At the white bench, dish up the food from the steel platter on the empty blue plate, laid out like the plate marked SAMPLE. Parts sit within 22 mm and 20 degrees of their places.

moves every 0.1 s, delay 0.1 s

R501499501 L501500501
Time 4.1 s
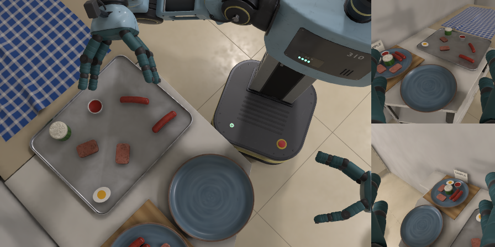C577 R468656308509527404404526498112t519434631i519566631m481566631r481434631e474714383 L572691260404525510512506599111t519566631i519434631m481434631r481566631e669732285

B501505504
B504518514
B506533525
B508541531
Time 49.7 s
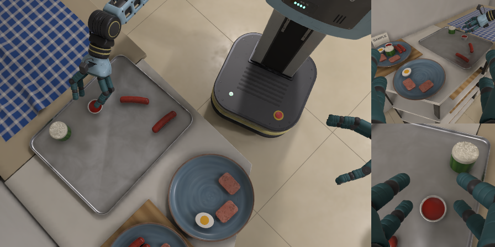C577 R429750328471558424407501536050t519467631i519534631m481533631r481467631e491730430 L583691281403525494496505600111t519566631i519434631m481434631r481566631e674731321

R500500500t500496501i500503500m500503500r500497500
R499508497
R498518493500500501500t500497500
R498530492
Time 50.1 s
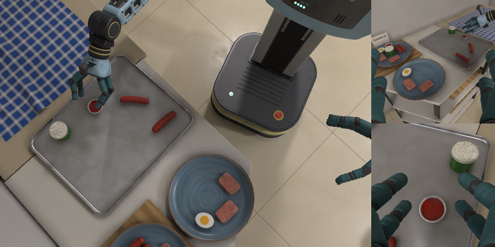C577 R428752328471558424407501536056t519464631i519536631m481535631r481465631e491730430 L583691281403525494496505600111t519566631i519434631m481434631r481566631e674731321

R498536494
R500534497
R501527499
R501517501
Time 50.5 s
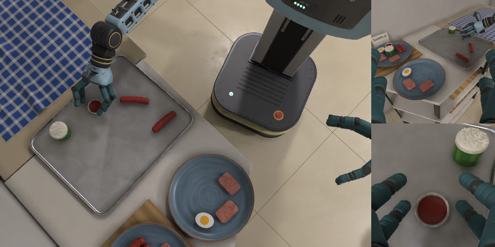C577 R428762325471558424407500536057t519463631i519536631m481536631r481464631e493732427 L583691281403525494496505600111t519566631i519434631m481434631r481566631e674731321

hold
hold
hold
hold
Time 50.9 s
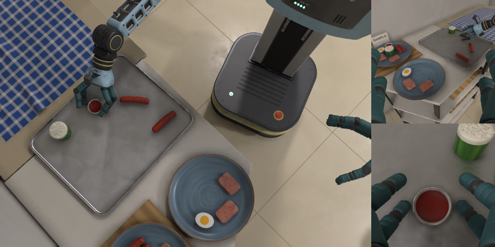C577 R428765326471558424407500536057t519463631i519536631m481536631r481464631e494733426 L583691281403525494496505600111t519566631i519434631m481434631r481566631e674731321

hold
hold
R501499500
hold
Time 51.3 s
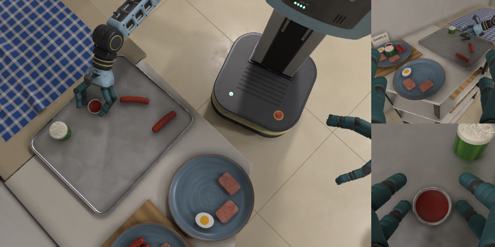C577 R428765326471558424407500536057t519463631i519536631m481536631r481464631e494733426 L583691281403525494496505600111t519566631i519434631m481434631r481566631e674731321

hold
Rt500505500i500495500m500495500r500505500
hold
Rt500505500i500495500m500495500r500505500
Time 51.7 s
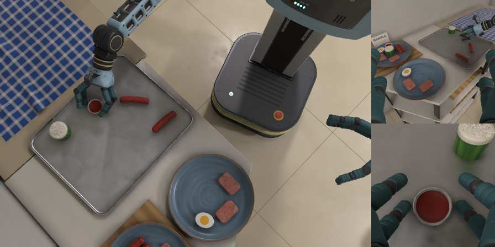C577 R428765325471558424407500536053t519466631i519535631m481534631r481466631e494733426 L583691281403525494496505600111t519566631i519434631m481434631r481566631e674731321

Rt500505500i500495500m500495500r500505500
Rt500505500i500495500m500495500r500505500
Rt500502500i500499500m500499500r500501500
Rt500503500i500494499m500494499r500507499
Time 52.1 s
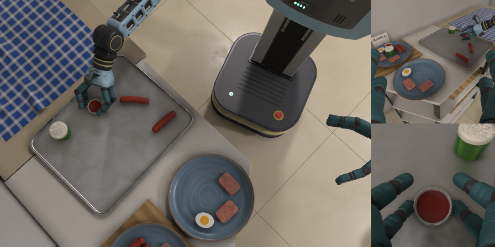C577 R428765325471558424407500536041t519472631i519529631m481529631r481471631e494733426 L583691281403525494496505600111t519566631i519434631m481434631r481566631e674731321

Rt500506498i500489497m500488497r500512497
Rt500510497i500483496m500482495r500518495
hold
R501492500t500496501i500506502m500499500r500501500
